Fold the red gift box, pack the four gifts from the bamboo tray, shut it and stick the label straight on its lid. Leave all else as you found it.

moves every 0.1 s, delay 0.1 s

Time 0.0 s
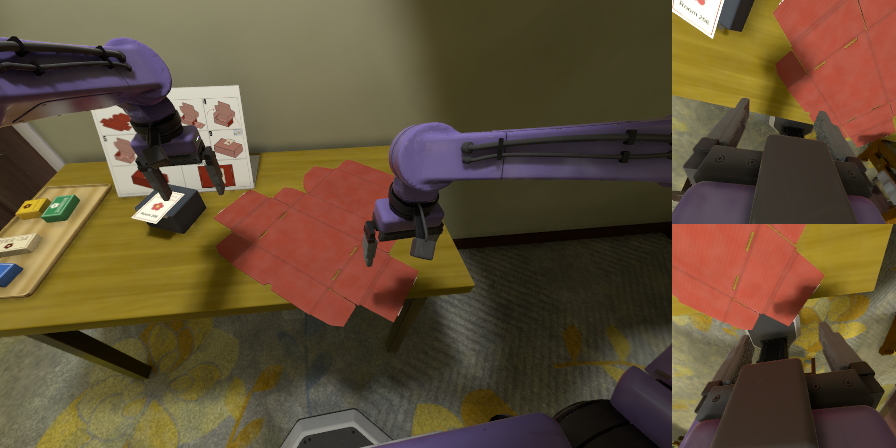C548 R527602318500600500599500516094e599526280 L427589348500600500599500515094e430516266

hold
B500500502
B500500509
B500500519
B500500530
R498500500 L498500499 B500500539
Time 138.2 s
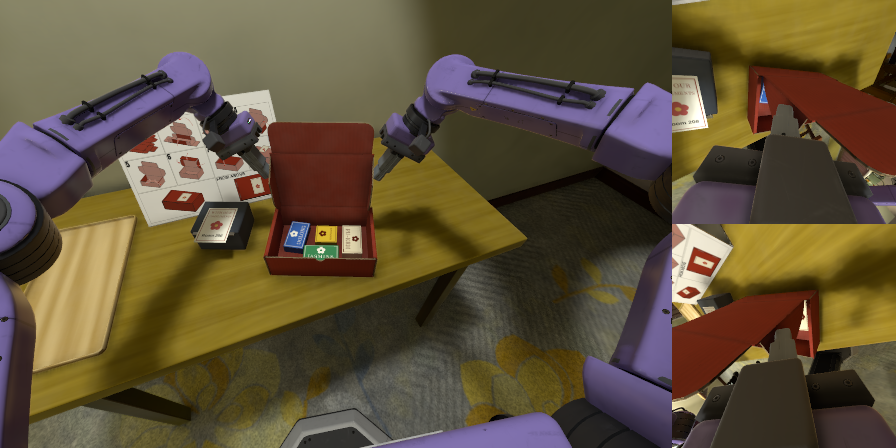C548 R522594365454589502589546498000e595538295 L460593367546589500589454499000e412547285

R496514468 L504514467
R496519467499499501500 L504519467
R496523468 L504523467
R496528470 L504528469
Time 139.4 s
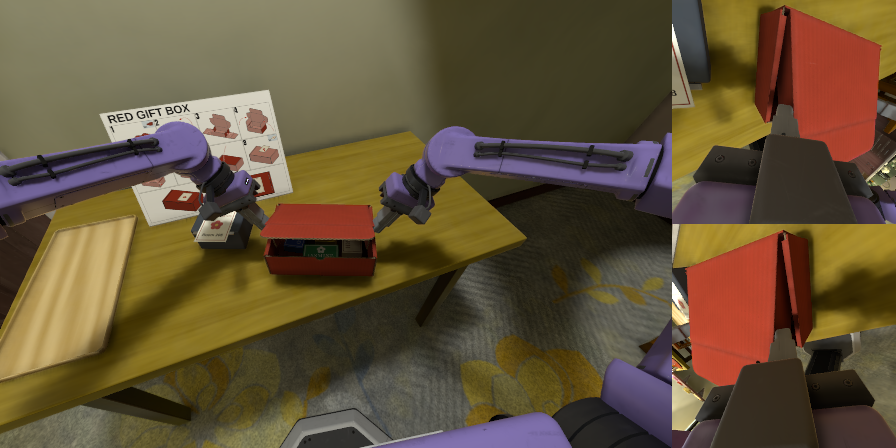C548 R521613343454589502589546498000e607543288 L460612344546589500589454498000e394545274

R518503499 L484503500
R529489499 L472489501
R534477499 L466477501
R528476498 L472475500
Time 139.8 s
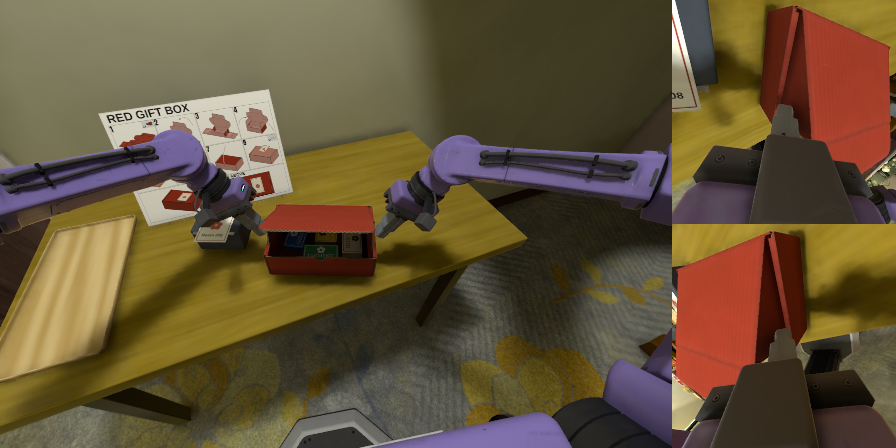C548 R526613342453588501588547498000e611544283 L455613344547588499588453498000e391545270

R516483498 L483483498
hold
hold
hold
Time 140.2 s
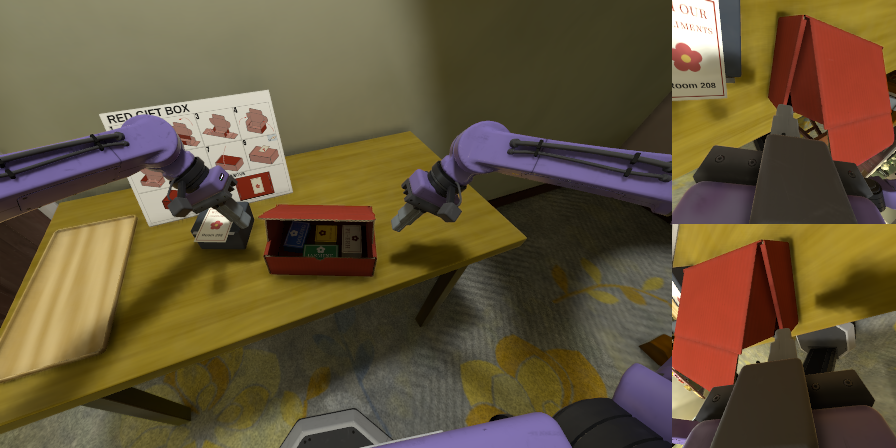C548 R532608342453588502588547498000e614545281 L450607344547588499588453498000e389545269

hold
hold
hold
R500501512500500502500 L499500489500501502500
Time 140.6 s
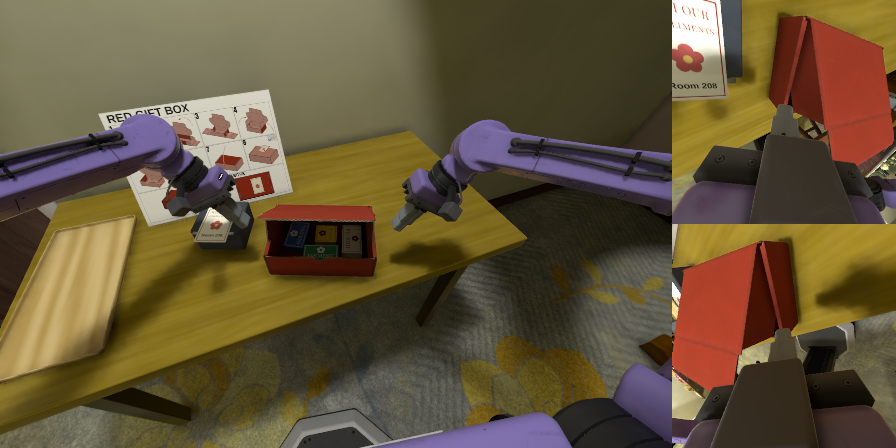C548 R532608342453588501588547498000e614545281 L450607344547588499588453498000e389544269

R500501525500500505500 L499499476500501504500
R500502542500500509500 L498496457500501508500e484488472
R500503555500501512500 L498495444500500510500
R498505563501501514500 L501494438500501512500
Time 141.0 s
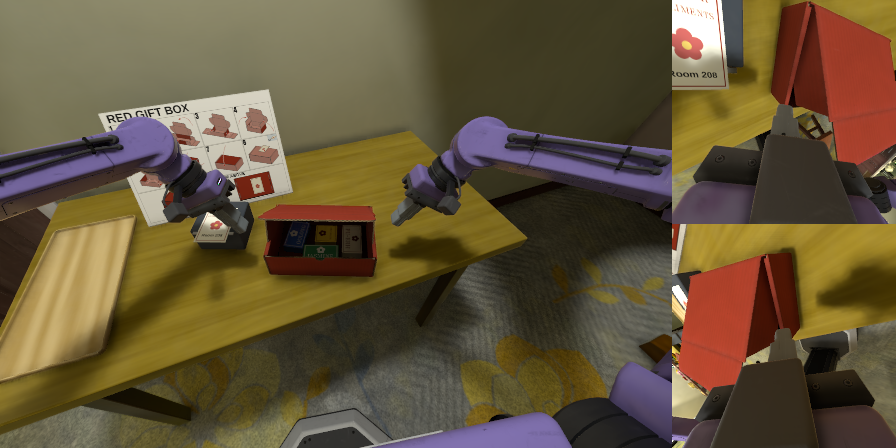C548 R532608350448586501586552498000e611546285 L449607336543590499590457498000e386541262

R494507565501501514500e476521535 L507495440500501512500
R483512558501501513500 L519495452500501513500
R472518550501501512500 L533496466500500513500
R460524539501501510500 L548496481500500513500e538468517
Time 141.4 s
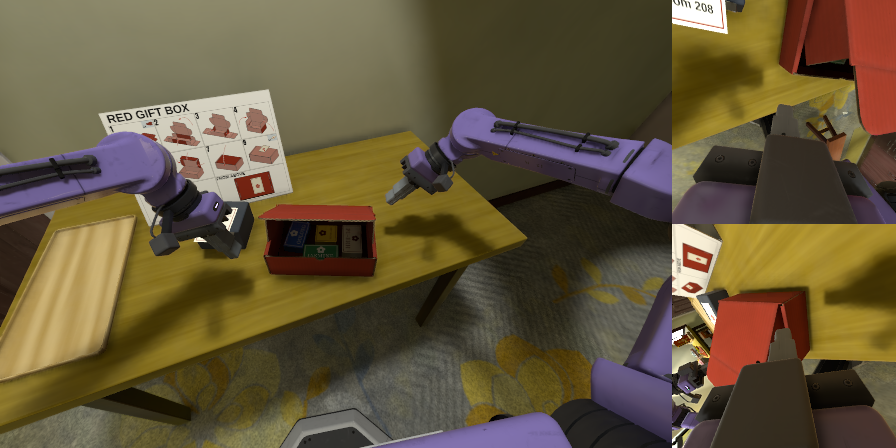C548 R529610368437578501578563498000e602552297 L452605319531595500595469497000e386534255

R454528531501501509500 L558497492500500513500e552468528
R457529519501501507500 L564497498500500513500e563470533
R465528509 L567497501500500513500e571474533
R475526500 L569497502500500513500e576479530
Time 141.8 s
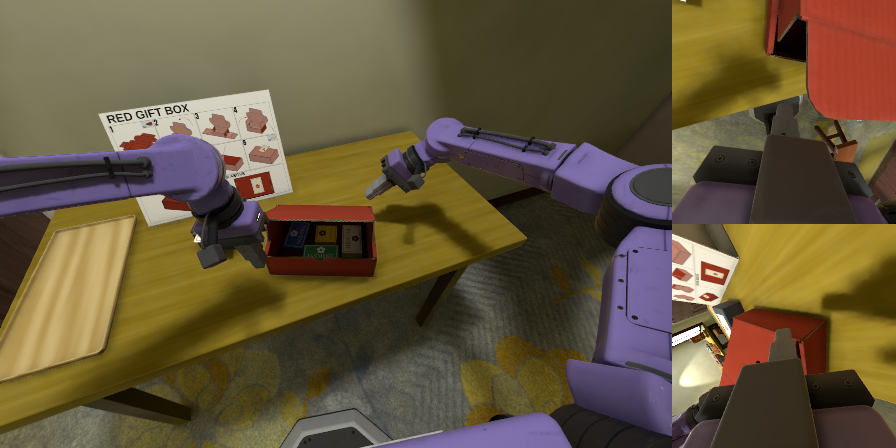C548 R516619377430572501572570497000e593559305 L469604316517599500598483497000e403525263

R482524494 L568496502500500513500e577484526
R489517494 L560497502500500511500e569490520
L549497501501500509500e557495514
R497504498 L532499501e537498508
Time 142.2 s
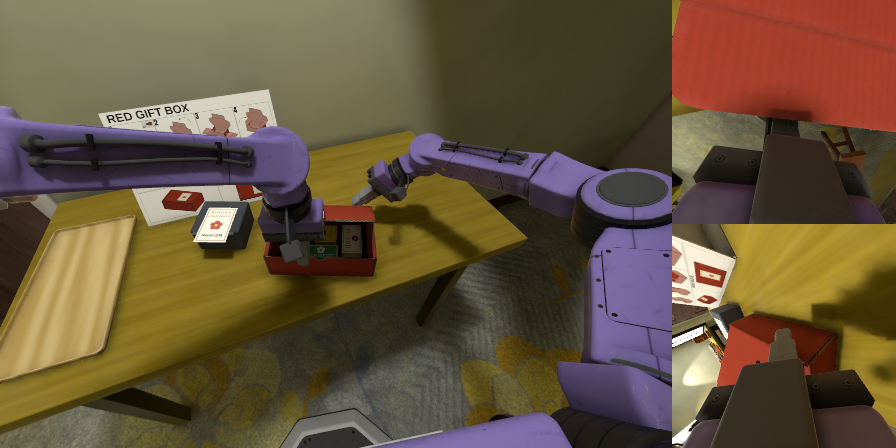C548 R511626376429571502571571497000e591561306 L488603317503600499600497497000e424521271

L517499500
hold
hold
hold
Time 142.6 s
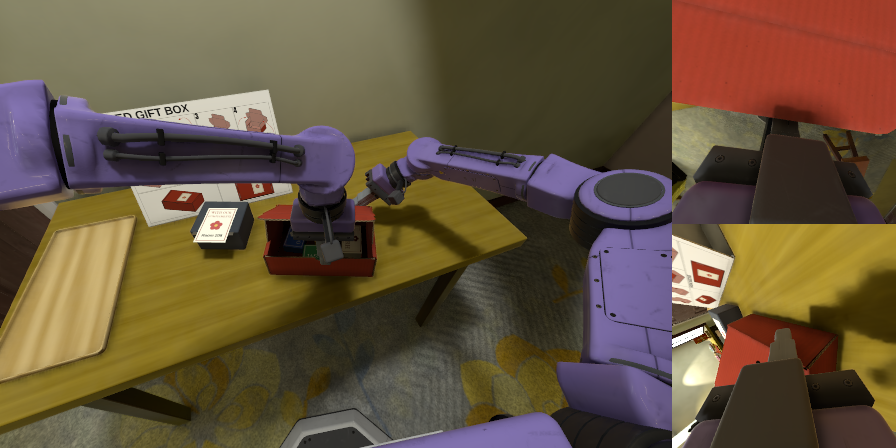C548 R510626376429571502571571498000e591561306 L494603317500600500600500497000e429520271

hold
L500506507
L501513513
L501516517
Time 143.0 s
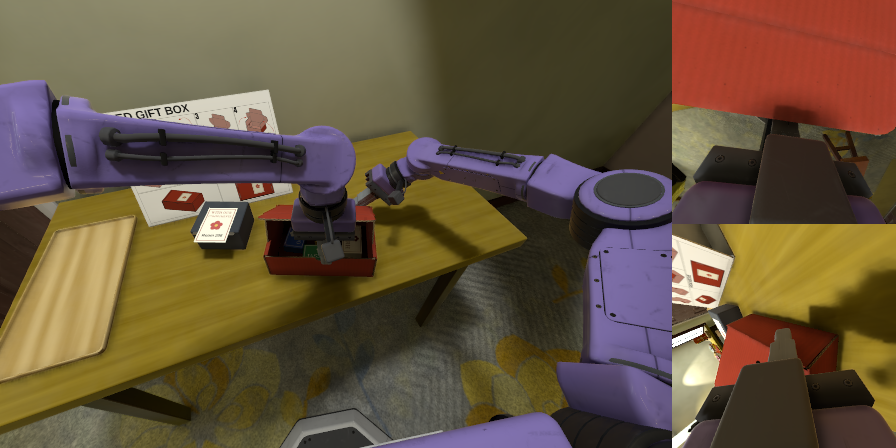C548 R510626376429571502571571498000e591561307 L495604319500600500600500497000e430521272

L500515516
L500516509
L500520501
L500525497500500500500
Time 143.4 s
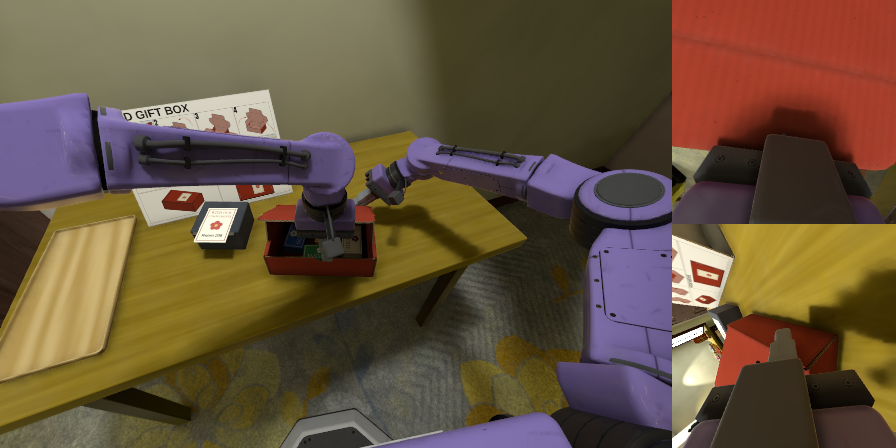C548 R511626376430571503571571498000e591561307 L495608322500600501600500497000e432524275

L500531498e502511510
L500534502
L500536506
L500534509
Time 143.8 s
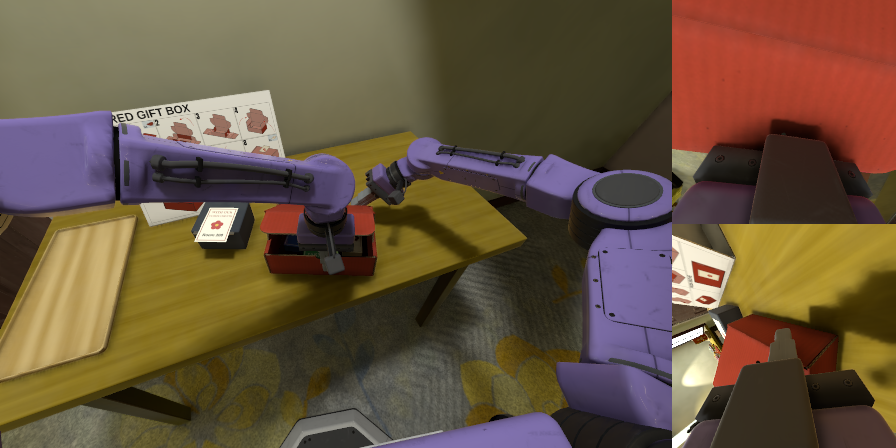C548 R511626376429571503571571498000e591561307 L495617322500600502600500497000e433526277

L500530510
L500525511
L500522511
L500515508
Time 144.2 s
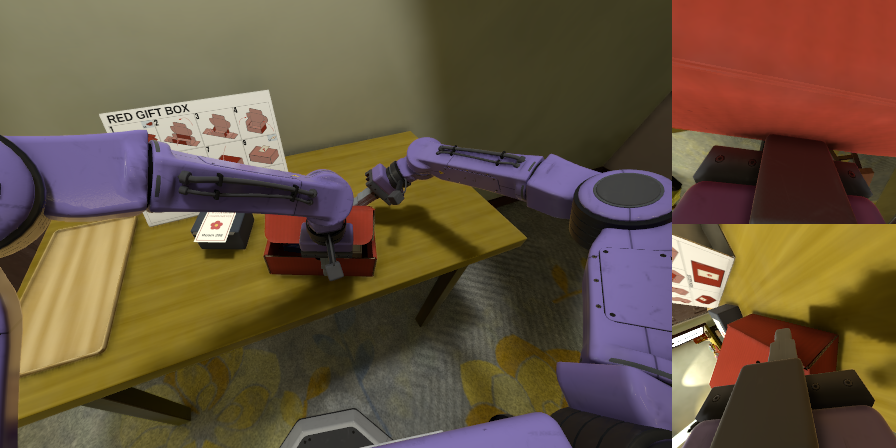C548 R510626376429571503571571498000e591561307 L495625325500600502600500497000e435530281

hold
hold
hold
hold
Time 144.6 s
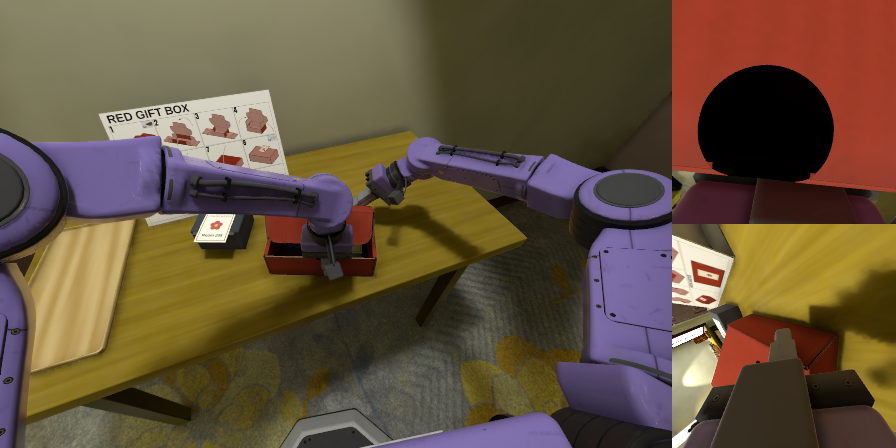C548 R510626376429571503571571498000e591561307 L495627326500600501600500497000e435531282

R498490501 L499490499501500500500
R495480502 L498477497503500500500e492487489
R492467501 L497458495507500500500e488475479
R490461498 L495443493510500500500e485468470
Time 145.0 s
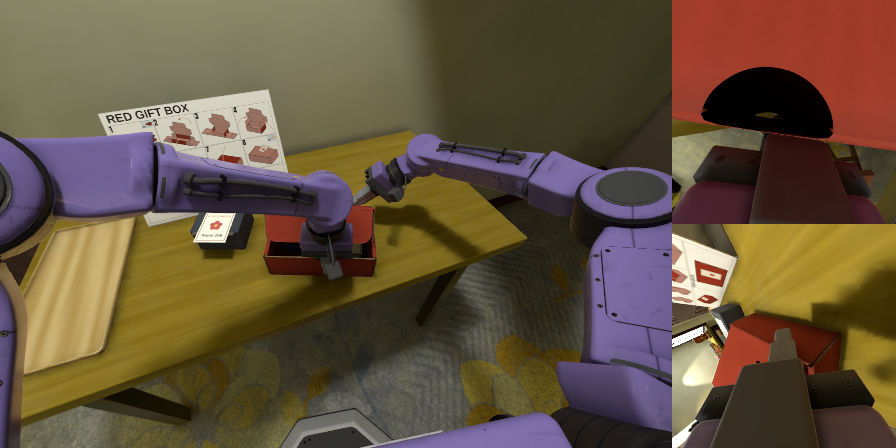C548 R509622376429571502571571498000e590559306 L494622325500600505600500497000e434528279

R488464491 L494434491514500500500e483461460
R488471484 L494431490518500499500e483460452
R489477477 L494434490520500499500e484462450
R489480474 L495441494520500499500e487469453
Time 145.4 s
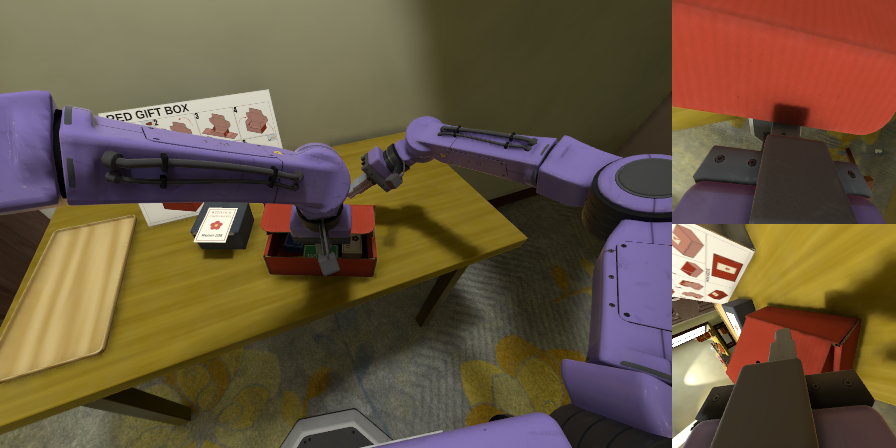C548 R506612373430571503571571497000e591553304 L493602323501598522600500497000e429516266

R489482473 L496460506515500500500e494483472
R489484474 L498479517
R492489481 L499494519
L500500514
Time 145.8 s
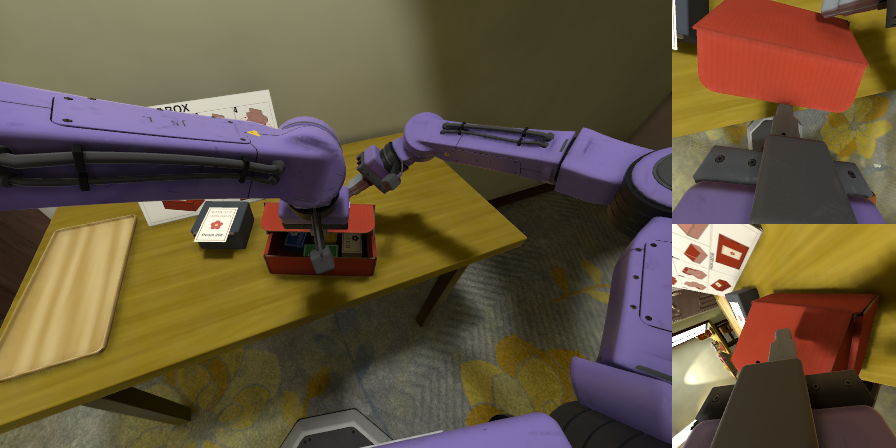C548 R503606365430571503571570498000e594548301 L492592326501594534600500497000e428512260

hold
hold
hold
hold
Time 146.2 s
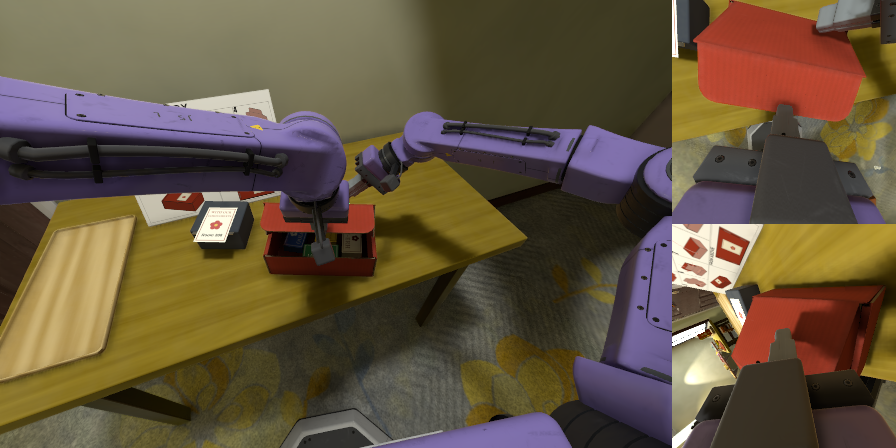C548 R502606364430571503571570498000e594548300 L492592327501594534600500497000e428513261

R500503501 L500506506
R501507502 L501513510
R501508501 L501522510
R500507500 L501530507
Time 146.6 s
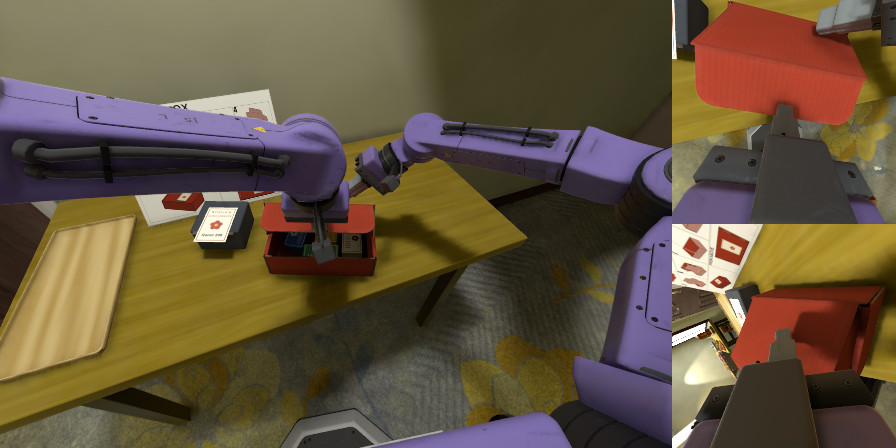C548 R502607364429571502571571498000e594548301 L492595329501594534600500497000e429514263

R500506497 L500536506e507508514
R500506495 L500539506e508510516
R500507494 L500538507
R500507495 L500534509
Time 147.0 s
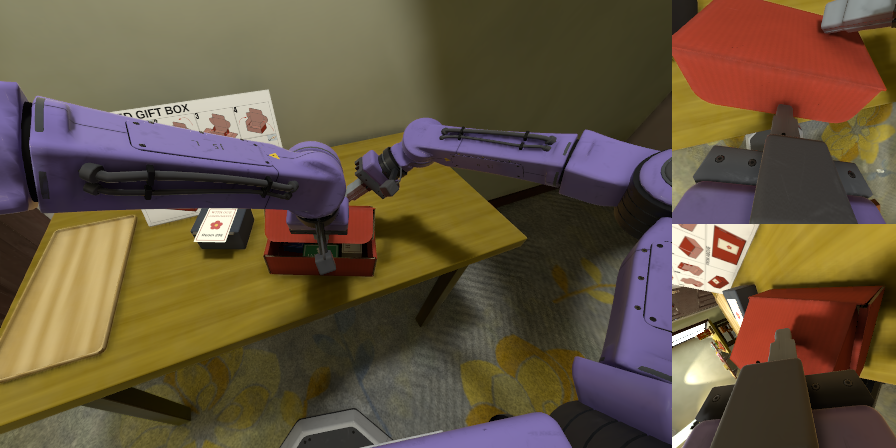C548 R502609363429571503571571498000e595549301 L492606331501594534600500497000e432516267

R500507496 L500529508
R500507496 L500522507
R500506497 L500517505
R500507496 L500513504
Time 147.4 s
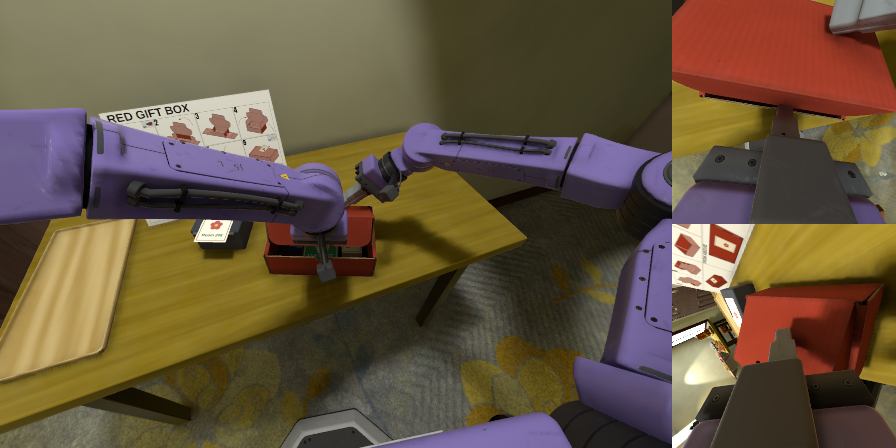C548 R502611362429571503571571498000e596549300 L492613333501594534600500497000e434519270

R500507496
R500508496
R500509496 L500502502
R500509497 L500500499
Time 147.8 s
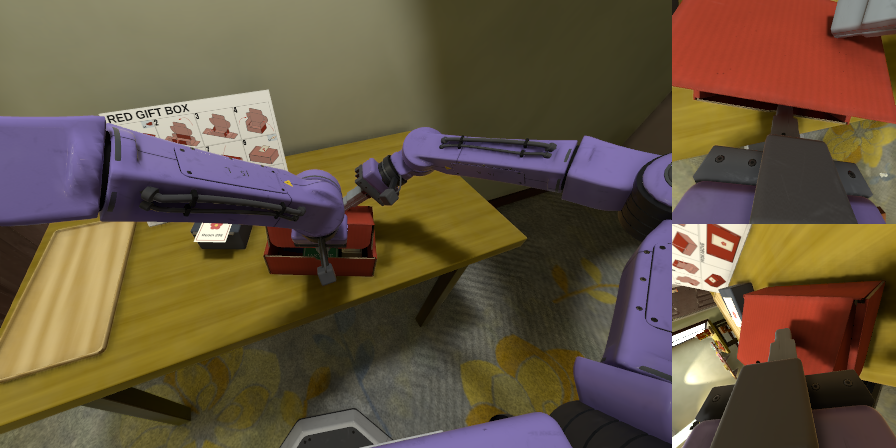C548 R502612361429570503570571498000e596550300 L492616333501594534600500497000e435520271

R500510497 L499498487
R500510497 L497494475e494488485
R500513497 L490488475
R500515497 L482482482
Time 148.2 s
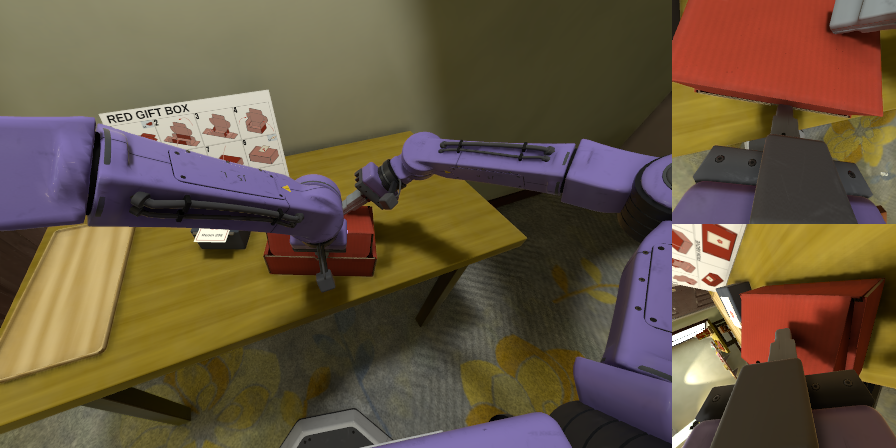C548 R502614360429570503570571497000e596550300 L491614328501594534600500497000e434517268

R500520497 L474479490
R500521498 L472479495
R500519500 L478484498
R500516501
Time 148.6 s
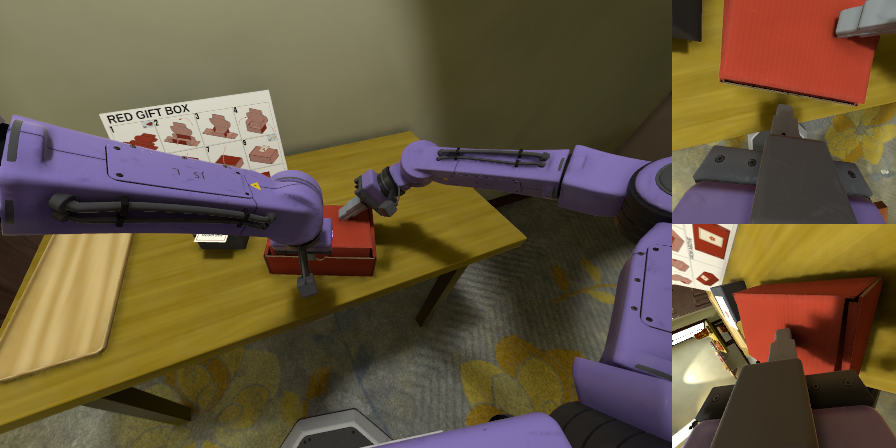C548 R502619359429571502570571498000e597552301 L484608325501594534600500497000e426514263

hold
R500505502
R500497502e502501499
R503487502500500499500
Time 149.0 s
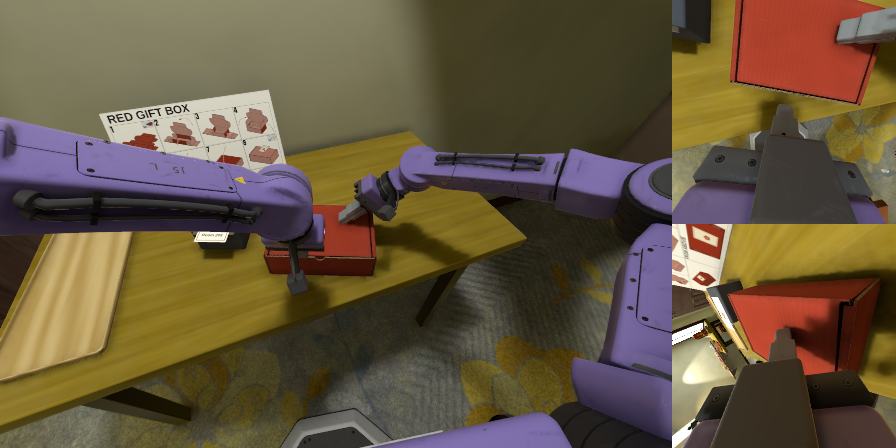C548 R502620359429571502571571498000e596553302 L483607325501594534600500497000e425514262

R517473501500500495500
R531463498500500491500
R530468497500500491500
R521480497
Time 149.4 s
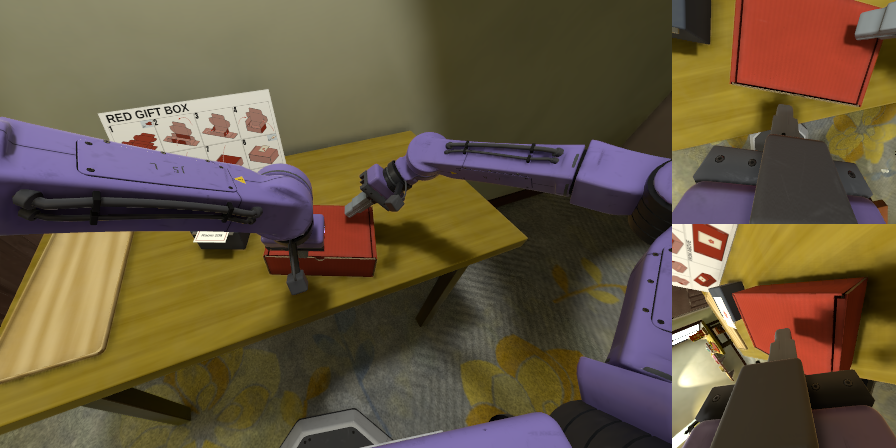C548 R509612359434575502575566498000e599548297 L483607325501594534600500497000e424514261

R509492499
hold
hold
hold
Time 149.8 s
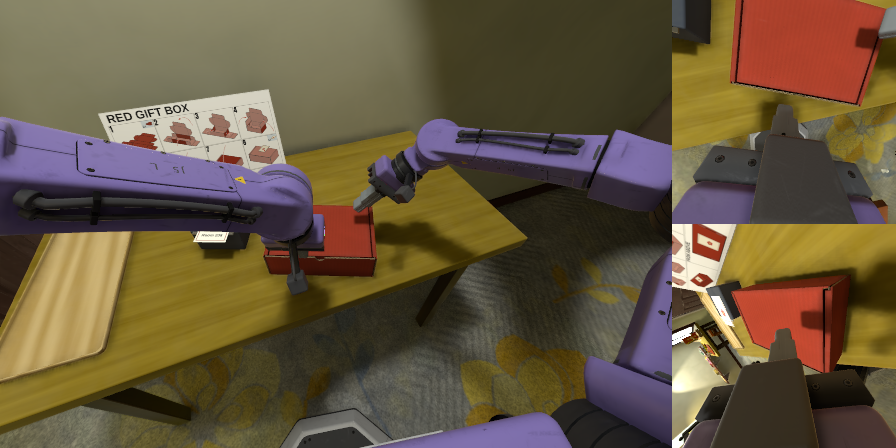C548 R511610358436577502577564497000e600546296 L483607325501594534600500497000e425514261

R500499499
hold
R504499496500500498510 L494500500501503502510
R511499488500500495508 L484501501504509507507e492500497
